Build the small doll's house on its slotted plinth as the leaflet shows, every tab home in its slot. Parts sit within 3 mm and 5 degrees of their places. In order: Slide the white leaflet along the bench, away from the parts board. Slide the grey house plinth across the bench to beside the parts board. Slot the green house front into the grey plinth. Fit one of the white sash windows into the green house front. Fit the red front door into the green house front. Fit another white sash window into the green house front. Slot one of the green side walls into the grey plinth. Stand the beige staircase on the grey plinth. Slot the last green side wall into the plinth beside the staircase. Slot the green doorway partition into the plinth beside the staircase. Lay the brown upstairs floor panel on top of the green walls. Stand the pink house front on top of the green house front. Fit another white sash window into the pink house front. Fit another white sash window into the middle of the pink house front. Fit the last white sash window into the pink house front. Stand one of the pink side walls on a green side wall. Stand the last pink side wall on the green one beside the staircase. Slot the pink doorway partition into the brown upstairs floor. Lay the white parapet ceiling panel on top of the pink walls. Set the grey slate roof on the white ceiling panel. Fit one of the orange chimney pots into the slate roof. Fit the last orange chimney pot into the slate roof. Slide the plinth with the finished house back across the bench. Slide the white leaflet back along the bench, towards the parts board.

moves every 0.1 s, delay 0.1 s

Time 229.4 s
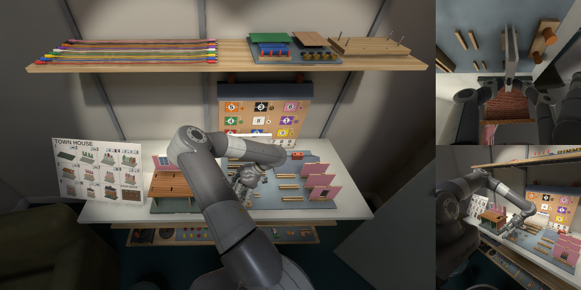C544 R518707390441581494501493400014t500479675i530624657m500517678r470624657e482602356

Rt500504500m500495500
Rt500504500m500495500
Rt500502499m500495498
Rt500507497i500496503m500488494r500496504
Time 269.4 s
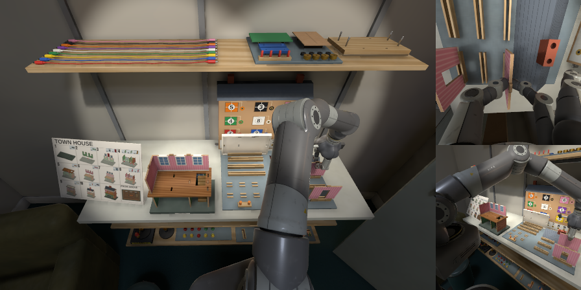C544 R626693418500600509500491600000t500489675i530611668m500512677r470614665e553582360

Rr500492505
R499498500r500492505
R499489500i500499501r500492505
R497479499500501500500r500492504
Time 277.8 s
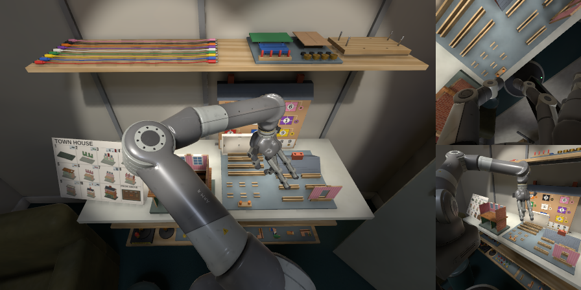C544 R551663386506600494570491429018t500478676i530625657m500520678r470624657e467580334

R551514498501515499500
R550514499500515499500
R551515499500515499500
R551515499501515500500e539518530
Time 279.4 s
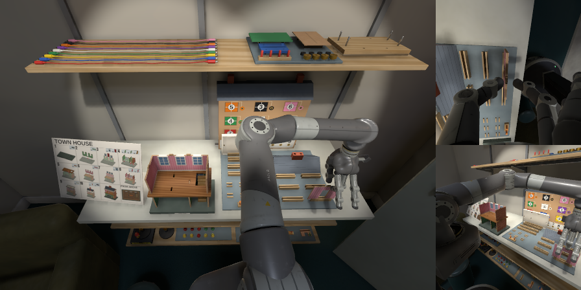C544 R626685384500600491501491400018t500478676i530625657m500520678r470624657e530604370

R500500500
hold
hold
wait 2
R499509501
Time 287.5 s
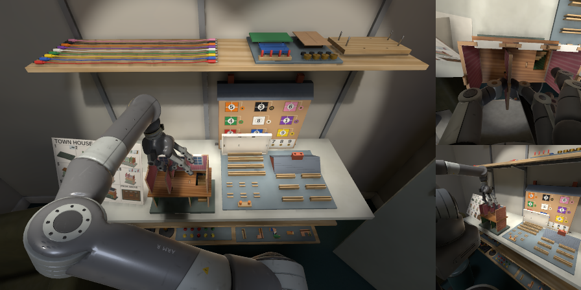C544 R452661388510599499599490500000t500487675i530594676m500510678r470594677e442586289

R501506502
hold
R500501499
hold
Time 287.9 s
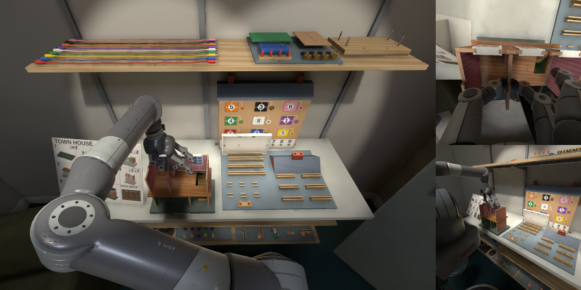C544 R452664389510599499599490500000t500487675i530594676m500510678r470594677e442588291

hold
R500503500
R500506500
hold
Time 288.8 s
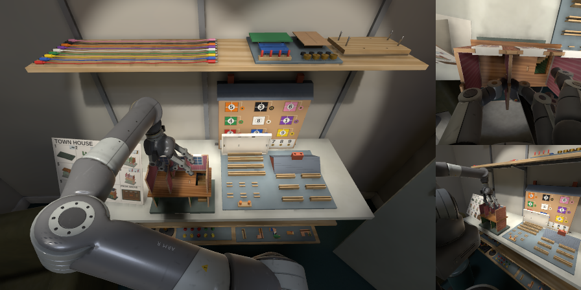C544 R452665389510599500599490500000t500487675i530594676m500510678r470594677e441588291

hold
R500501499e498505499
Re498504499
R500501500
hold
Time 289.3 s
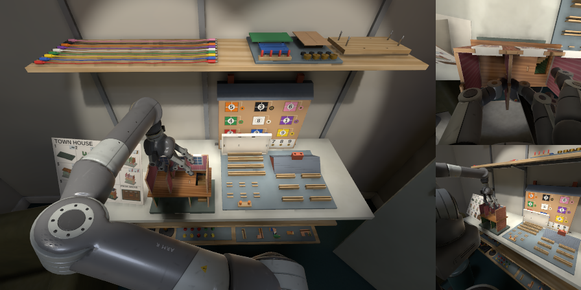C544 R452665389510599500599490500000t500487675i530594676m500510678r470594677e441589291

hold
R500500499t500511495m500481491
Rt500499500m500499500
Rt500498500m500501500
R500499500t500497500m500502500
R500492500t500497500m500503500
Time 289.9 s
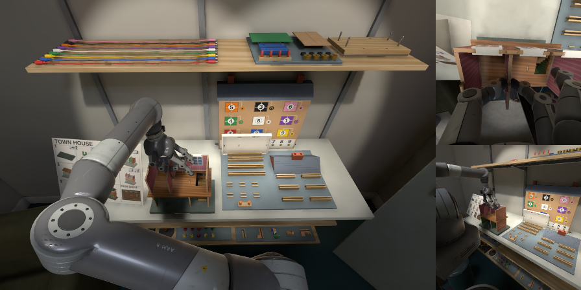C544 R452665389510599500599490500003t500485675i530594676m500512679r470594677e441589291

R501483500t500493500i500509496m500508499r500509496
R500475500t500494500i500519490r500517491
R500471500i500518490r500523486
R500475500i500516490m500502500r500519487
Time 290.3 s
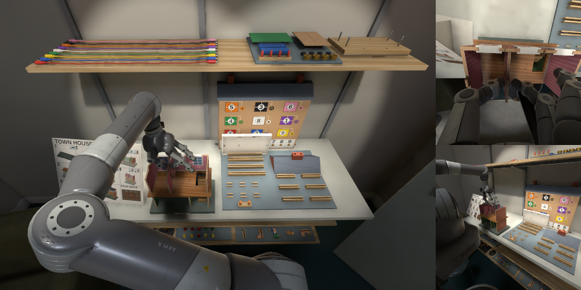C544 R452657389510599500599490500016t500479675i530606670m500519678r470606671e443583291

R501482500i500513491
R500491501i500511492r500507494
Rr500505496
Rt500500501i500503497
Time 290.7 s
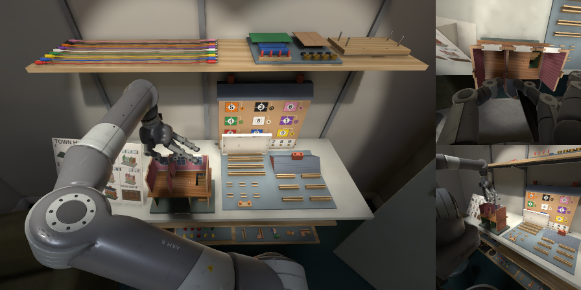C544 R452650389510599500599490500018t500478675i530622660m500520678r470621660e445580291

hold
Rm500500501
Rt500490504i500498501m500510504r500496503
Rt500467507i500492506m500530506r500485511
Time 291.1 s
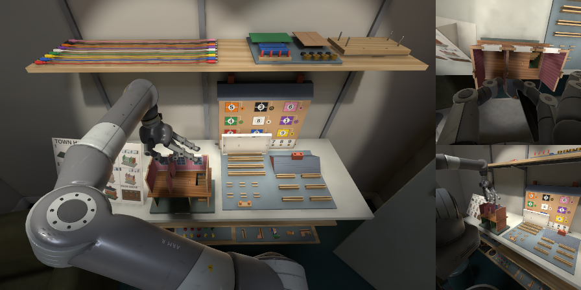C544 R452650389510599500599490500019t500478676i530622660m500520678r470624657e445580291

Rt500444504i500482513m500548506r500474517
Rt500440497i500476513m500549500r500473516
Rt500455493i500482509m500537495r500480511
Rt500476493m500527493r500489505
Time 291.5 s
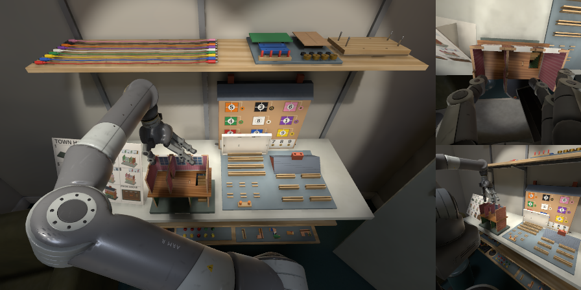C544 R452650389510599500599490500123t500424682i530598676m500570684r470598675e445580291

Rt500489496i500496501m500516495
hold
R502500500500499500500t500502499i500495500m500498499r500495500
R509500501501497500500t500511500i500488500m500489500r500488500
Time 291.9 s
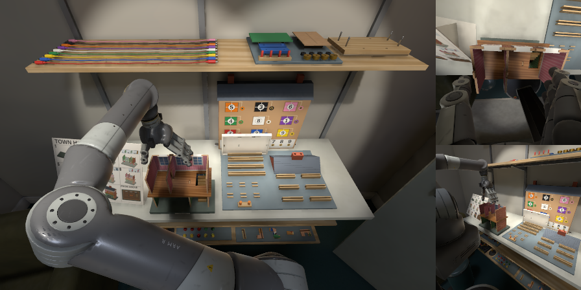C544 R452650389510599500599490500152t500408676i530590678m500590678r470590678e445580291

R517499503501495500500m500489500r500488500
R521498504501494500500t500509499i500490500m500490500r500489500
R522499505501494500500t500507499i500490499m500490499r500489500e503496502
R522499505501494499500t500507499i500490499m500490499r500489499
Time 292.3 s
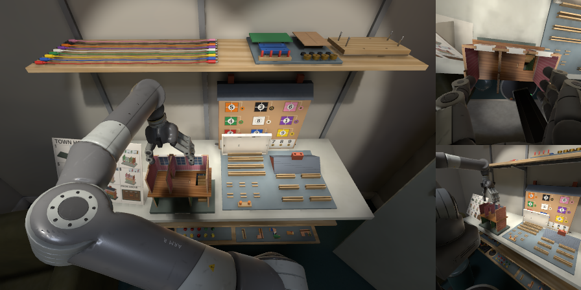C544 R459650390510599501599490507135t500419677i530578679m500578679r470577678e446578291

R522499504501493499500t500506499i500490499m500490499r500489499
R522499504501493500500t500507500i500488500m500488500r500489500
R522499504501494500500t500508500i500487500m500487500r500487500
R521499505501494499500t500509499i500487500m500487500r500487500
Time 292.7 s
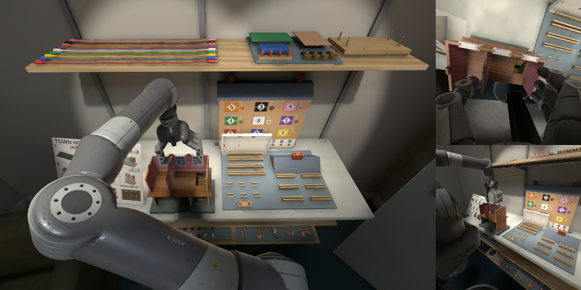C544 R468649392510599504598490517115t500427676i530565678m500565678r470563678e448575292

R521499505501494500500t500510500i500488500m500488500r500488500
R522499504501494500500t500510500i500488500m500488500r500488500
R522499504501494500500t500510500i500488500m500488500r500488500
R521500505501494499500t500511500i500488500m500488500r500488500
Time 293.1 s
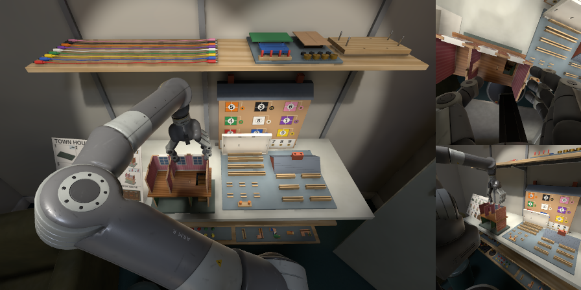C544 R479649395509599506596489527086t500438676i530548678m500547678r470547678e452569295

R521500505502493499500t500511500i500488500m500488500r500488500e504495505
R521499505502493500500t500510500i500488500m500488500r500488500e505494505
R521499505501494500500t500512500i500488500m500488500r500488500
R521501506501493499500t500512500i500488500m500488500r500488500
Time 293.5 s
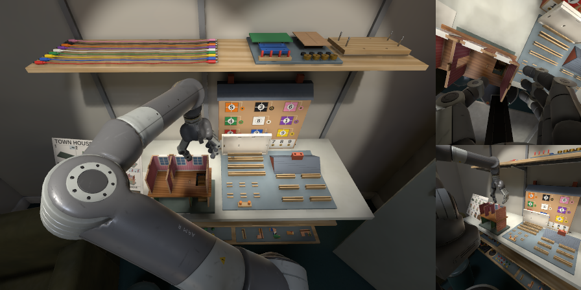C544 R488649397509599509593488536064t500448676i530535678m500535678r470534678e454567296

R521501507501493499500t500512500i500495500m500495500r500495500
R520501508501493500500t500512500i500495500m500495500r500495500
R520501509502493499500t500512500i500496500m500497500
R519502509502493499500t500513500m500497500
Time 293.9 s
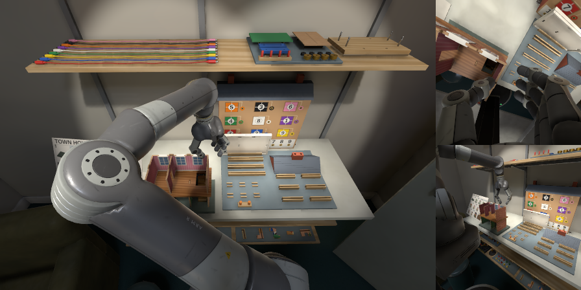C544 R497650400508599511588488546041t500461676i530526678m500525678r470525678e458564301

R517502509501493499500t500502499i500499500
R517503510501492499500t500508498i500495499m500494499r500495499
R517503511502492499500t500503500i500499500m500499500r500500501
R515503510502493499500t500509498i500496499m500497499r500497499
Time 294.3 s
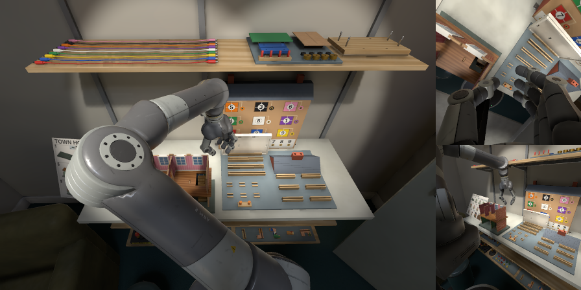C544 R505651404508599514582485556028t500470675i530522678m500522678r470522678e462561305

R514503511502493499500t500501501i500502501m500502501r500502501
R514504512502493499500t500502500i500499500m500499500r500499500e507500512
R514505512502493499500t500500501i500502500m500502500r500502500
R512505512501493499500m500501500
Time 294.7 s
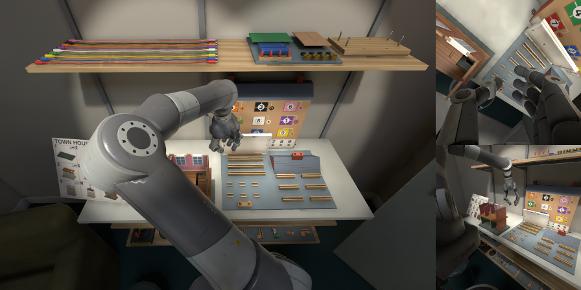C544 R512652409508598518575483564022t500475675i530521678m500521678r470521678e466560310

R512504513501492499500i500502500
R512505514502492499500
R511506514502493499500
R510506514502493499500
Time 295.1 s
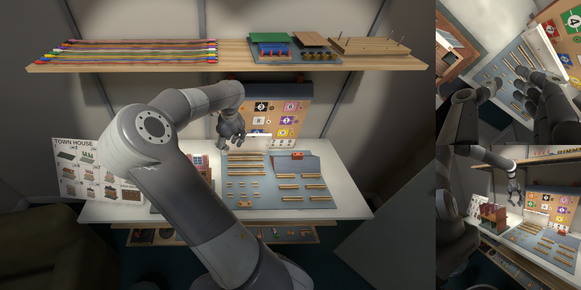C544 R517655415507598520566480572023t500476676i530522678m500521678r470522678e470559316

R510506514502493498500
R509506514502493498500
R508506515502493499500
R507507515502493499500
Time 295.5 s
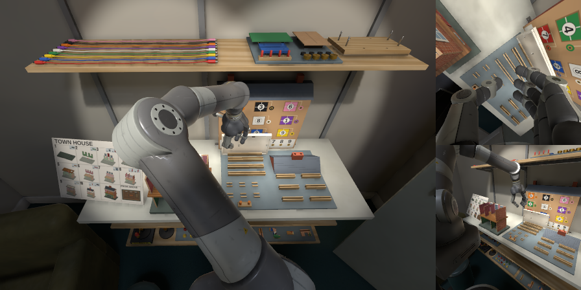C544 R521657422507597523557477579022t500476676i530522678m500521678r470522678e474559322

R508507515502492498500
R507507516502492498500
R507507516502493499500e506506513
R508507516502493499500
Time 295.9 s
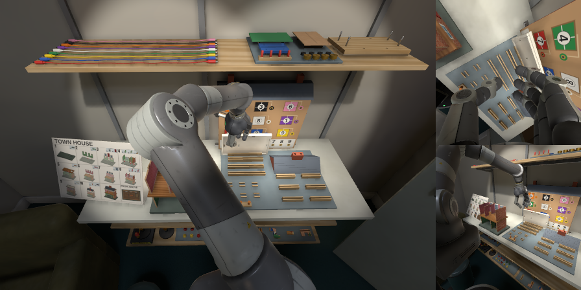C544 R525661429506596526547474584022t500476676i530522678m500521678r470522678e478561328

R507507516502493499500
R507507515502493498500
R507507515502493498500
R507507516502493499500
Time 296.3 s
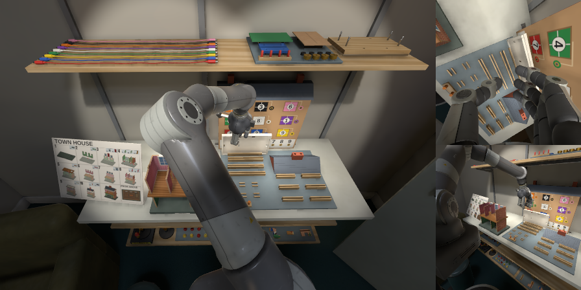C544 R528664436505596529537471588022t500476676i530522678m500521678r470522678e481564334

R507507516502492499500
R507508515502492499500
R507507516502493499500
R507507516502493498500
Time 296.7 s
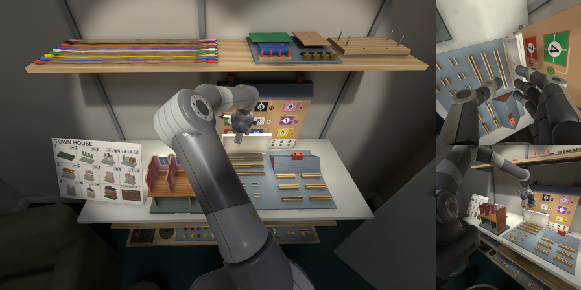C544 R531668443503595532525469591022t500476676i530522678m500521678r470522678e486566340

R507508516502493498500
R507507516502493499500
R508507515502492499500
R508507516502492498500
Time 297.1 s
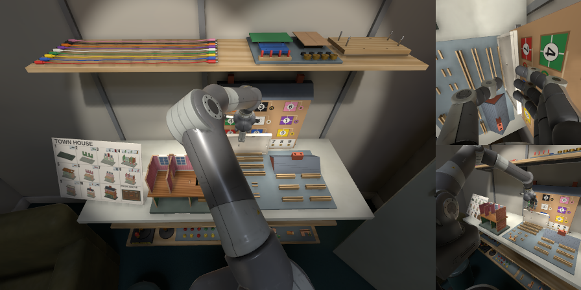C544 R535671452502594534513466593022t500476676i530522678m500521678r470522678e493570347

R507507516502493498500
R506507515502493499500
R506506513502494499500e508509509
R504503508
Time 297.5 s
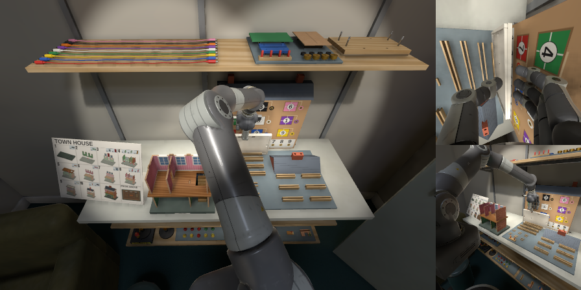C544 R537674458500593537502463593022t500476676i530522678m500521678r470522678e497572350

R501500502501499500500
hold
hold
hold
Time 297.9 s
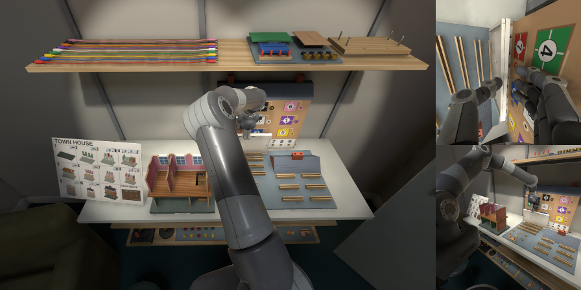C544 R538675460500593538499462593022t500476676i530522678m500521678r470522678e498573352

hold
R500500500
hold
hold
R500507500
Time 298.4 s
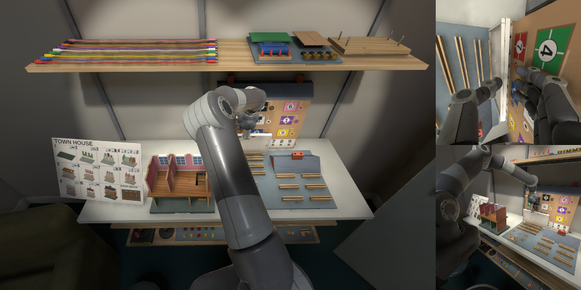C544 R538675460500593538499462593022t500476676i530522678m500521678r470522678e498574352

R500514501
R500518501499500500500
R499518500
R499515500
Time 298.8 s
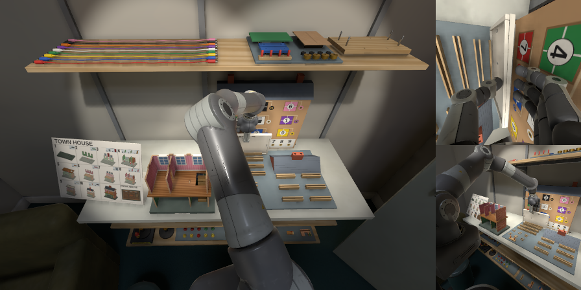C544 R538681460500593537499463593022t500476676i530522678m500521678r470522678e498576353

R501512500
R501507500
hold
hold
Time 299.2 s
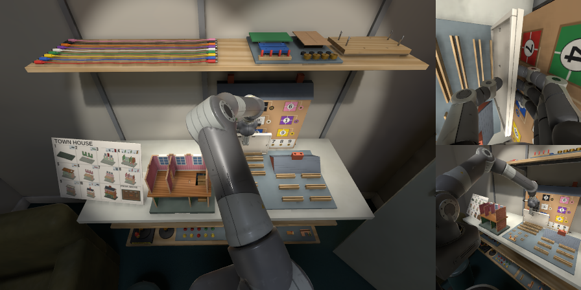C544 R538685460500593537499463593022t500476676i530522678m500521678r470522678e499578355

Rt500504500i500497500m500496500r500497500
Rt500505500i500496500r500496500
Rm500495500r500496500
Rt500505500i500496500m500495500r500496500
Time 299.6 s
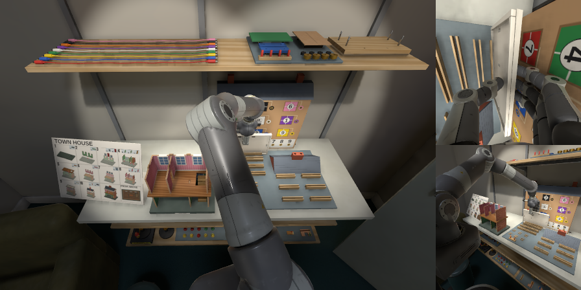C544 R538685460500593537499463593016t500479676i530519678m500518678r470519678e499578355

Rt500505500i500496500m500495500r500496500
Ri500496500m500495500r500496500
Rt500505500i500496500m500501500r500496500
Rt500499500i500496500m500501500r500496500
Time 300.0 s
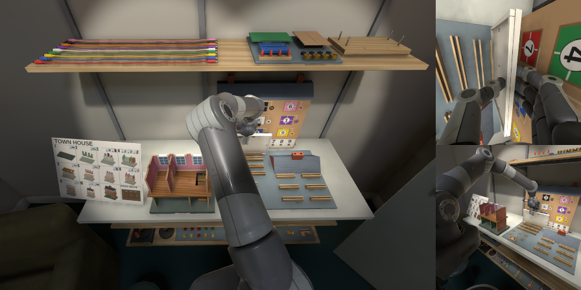C544 R538685460500593537499463593008t500483676i530515678m500514678r470515678e499578355

Rt500499500i500499500r500500501
Rt500509496i500497498m500494498r500496498
Rt500518492i500493497m500489496r500492496
Rt500524489i500489496m500486495r500488495
R500500500i500489496
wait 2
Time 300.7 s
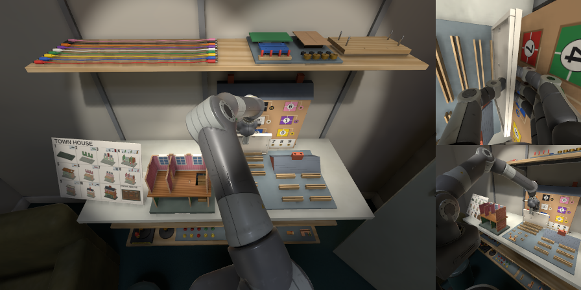C544 R538685460500593537499463593004t500486675i530513677m500513678r470513678e499579355

hold
Re509491499
Re517486499
Re519486498
Re519488498
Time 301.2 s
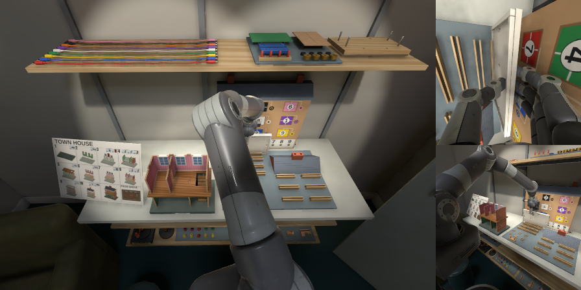C544 R538686460500593537499463593004t500486675i530513677m500513678r470513678e502576355

Re518489498
Re518490499
Re518491499
R500498500e517491498
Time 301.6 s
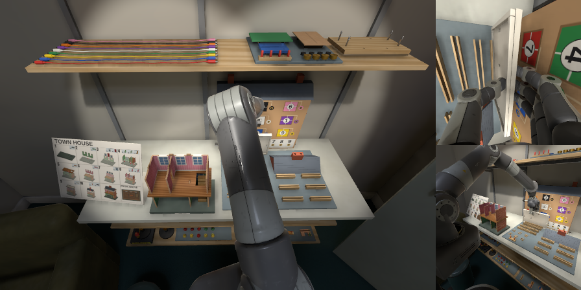C544 R538686460500593537499463593004t500486675i530513677m500513678r470513678e511571354

R500488500e513489495
R499476498500499500500e505486491
R493469489498494499500e500481486
R486468478495489498500
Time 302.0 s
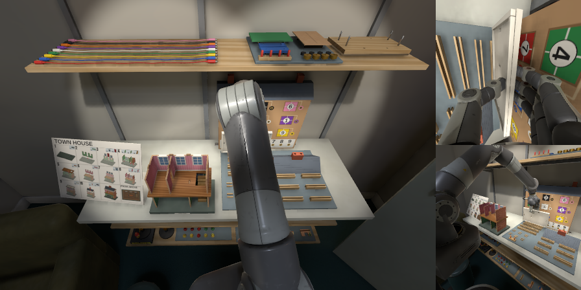C544 R538679459499593536497464593004t500486675i530513677m500513678r470513678e516566352

R483475469493486497500
R483484462493485495500
R483492459492484493500
R485497459491484492500
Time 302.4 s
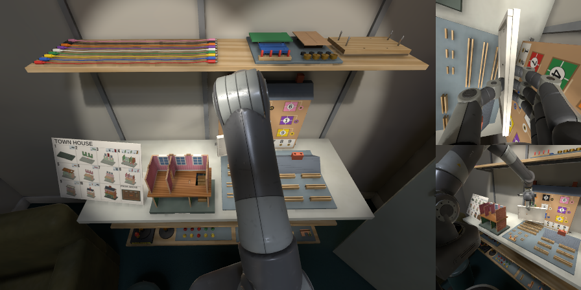C544 R530670445498596527475473593003t500486675i530513677m500513678r470513678e514556343

R488500460491485492500
R490501461491486491500
R491500462491486490500
R491499464491486490500
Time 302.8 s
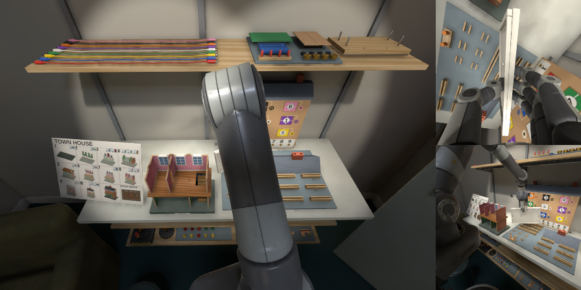C544 R525670427506599515452489587003t500486675i530513677m500513678r470513678e510549335

R493498466491486490500
R494498467492486489500
R494497468492487488500
R495495470493487488500
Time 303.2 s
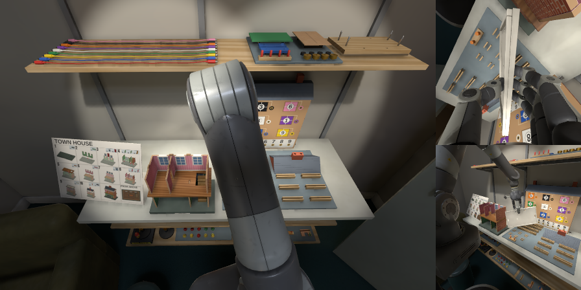C544 R522669412519598506434508575003t500486675i530513677m500513678r470513678e504545327

R496494472493486488500
R496493474493486488500
R496492476494487488500
R497492478495487487500e483498483
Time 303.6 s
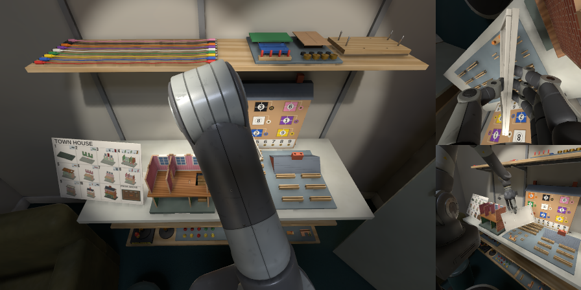C544 R521666400535594503423526558003t500486675i530513677m500513678r470513678e499543320

R497491480495486487500
R496489482496486487500
R496488484496486487500
R495489485497486487500t500520490i500489495m500487494r500490496
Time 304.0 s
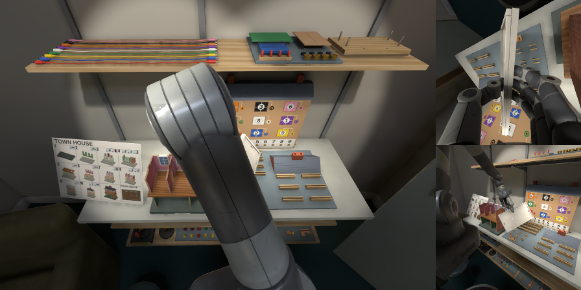C544 R520662392550586507419544539003t500486675i530513677m500513678r470513678e494541312

R493489488498487487500
R492488490498487487500
R491488491499486487500
R489488492499486487500
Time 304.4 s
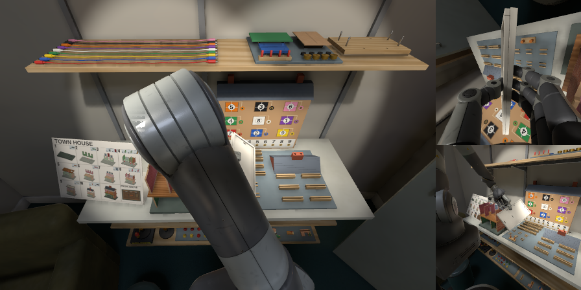C544 R517657387563576516423560520003t500486675i530512677m500512677r470513678e490539304

R488489493500486487500
R487490495500486487500
R485491496501486488500
R483491496501486488500
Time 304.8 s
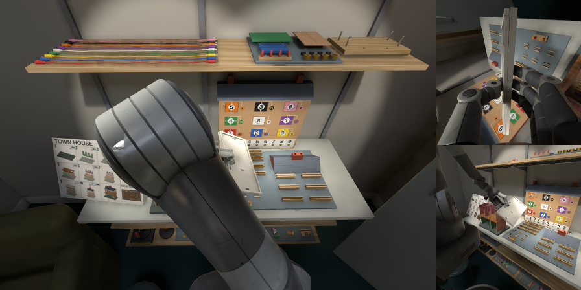C544 R511652385571563531433574503003t500486675i530512677m500512677r470513678e486539297

R482492496502485488500
R480494497502485489500e484506482
R479495498503485489500e480509479
R477496498503485489500
